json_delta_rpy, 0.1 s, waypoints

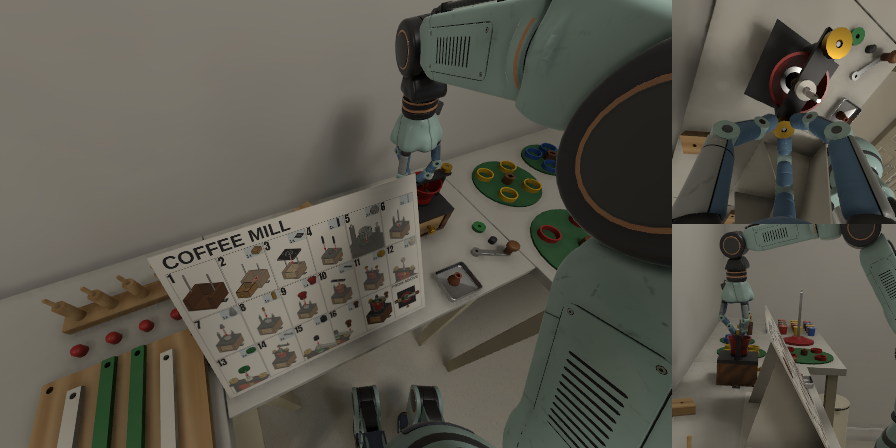R 481 39 175, -3 -14 -99, -92 -39 8, 18, tips 0 -17 146, 14 8 147, -15 9 146. Camera 52 209 557, 61 0 -79, -1 -100 0

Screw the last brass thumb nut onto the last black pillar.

{"arm": {"position": {"x": -1.1, "y": 1.0, "z": 2.7}, "rotation": {"roll": 0.2, "pitch": 1.6, "yaw": 11.8}, "grip": 0.15, "thumb": {"thumb_x": 0.0, "thumb_y": -2.4, "thumb_z": 0.1}, "index": {"index_x": 2.2, "index_y": 1.6, "index_z": 0.1}, "middle": {"middle_x": -1.7, "middle_y": 1.5, "middle_z": 0.1}}}
